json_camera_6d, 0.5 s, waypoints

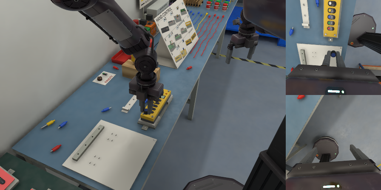R 450 -171 1093, 1 78 63, 94 -21 25, 110. L 12 54 857, 1 78 63, 90 27 -35, 17. Base. Camera 1493, -1 -78 -63
{"right": {"position": [0.450, -0.171, 1.093], "rotation": [-0.330, -0.589, 0.738, 0.944, -0.215, 0.250], "gripper": 0.110}, "left": {"position": [0.012, 0.054, 0.857], "rotation": [0.437, -0.568, 0.698, 0.900, 0.267, -0.346], "gripper": 0.017}, "base": [0.000, 0.000, 0.000]}

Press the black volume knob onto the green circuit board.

{"right": {"position": [0.450, -0.171, 1.092], "rotation": [-0.329, -0.590, 0.737, 0.944, -0.214, 0.251], "gripper": 0.110}, "left": {"position": [0.085, -0.054, 1.013], "rotation": [0.437, -0.567, 0.698, 0.900, 0.269, -0.344], "gripper": 0.000}, "base": [0.000, 0.000, 0.000]}
